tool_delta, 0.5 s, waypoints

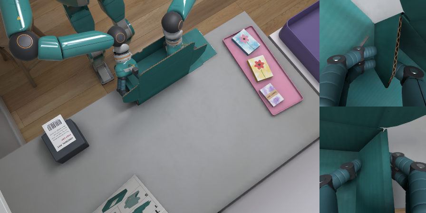R -85 1093 383, 23 69 -69, -78 -29 -55, 27, tips 0 -25 144, 12 18 145, -12 20 145. L 83 1111 508, 12 95 -28, -32 -23 -92, 0, tips 0 12 146, 12 -1 142, -12 -1 142. Base. Camera 1948, 1 96 29, 100 -1 0

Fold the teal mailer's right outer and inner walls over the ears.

R496497507498499499484t500505500i500497499m500498500 L491490519505498500500t500473486i500512494m500512495 B500500500
